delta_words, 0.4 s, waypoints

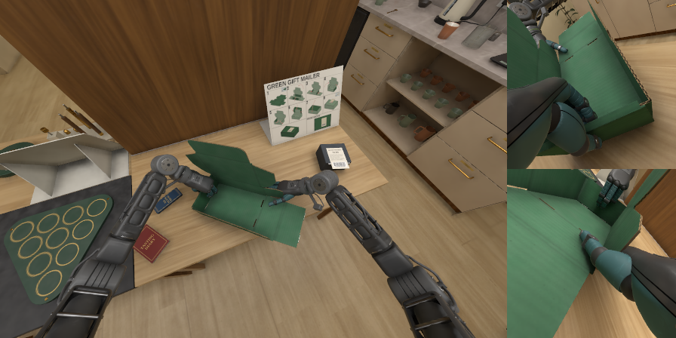R 128 708 258, -3 100 -3, -96 -3 28, 35, tips 75 97 67, 27 142 98, 4 154 102, -17 145 97. L -197 683 272, 3 100 3, -98 3 19, 4, tips 13 -33 125, 22 -50 122, 6 -54 121, -10 -44 55. Base. Head 0 60. Camera 1505, 0 87 50, 100 0 0

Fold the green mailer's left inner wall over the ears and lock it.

R right 4 down 2 near 2 tipaway 1 ccw 1 tipleft 1 open 1t502499499i500500500m500500500r500500500 L right 2 down 13 near 4 tipnear 3 ccw 1 tipright 1 close 4t506463483i499503498m500504498r500501502 B500500500 E500500
